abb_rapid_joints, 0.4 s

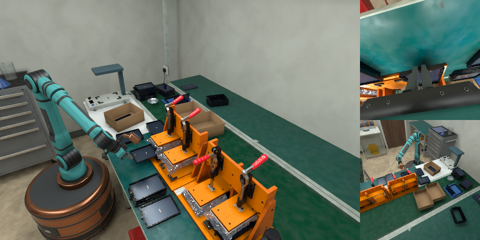R joints 63 -6 126 41 52 -88, 402 -428 70, 57 1 -82, -1 100 0, 9. Base. Camera 168 -1445 967, 42 73 -54, 86 -51 -1
MoveAbsJ [63.4,-6.4,125.8,40.6,51.8,-87.6], vmax, fine, tool0;
g_MoveTo 9.3;
Set_base [0.0,0.0,0.0];

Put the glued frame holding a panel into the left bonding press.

MoveAbsJ [53.1,-1.5,121.5,40.9,44.8,-80.0], vmax, fine, tool0;
g_MoveTo 0.5;
